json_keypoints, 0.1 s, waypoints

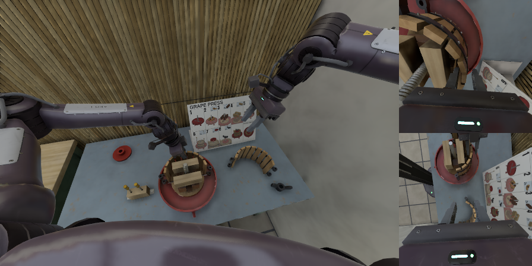R 478 -133 377, -10 33 -94, 96 30 0, 41. L 450 118 166, 9 -25 -96, 95 31 0, 30. Base. Camera 132 8 735, 62 6 -78, 10 -99 0
{"right": {"points": [490.7, -173.0, 489.4, 449.1, -142.1, 376.9, 507.8, -123.9, 377.0]}, "left": {"points": [439.9, 148.6, 281.4, 473.8, 125.9, 165.8, 426.4, 110.3, 165.8]}, "base": [0.0, 0.0, 0.000]}

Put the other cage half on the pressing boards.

{"right": {"points": [491.9, -189.3, 468.0, 455.6, -163.7, 352.3, 515.6, -150.5, 352.7]}, "left": {"points": [437.5, 150.9, 316.0, 471.8, 128.1, 200.6, 424.5, 112.2, 200.5]}}
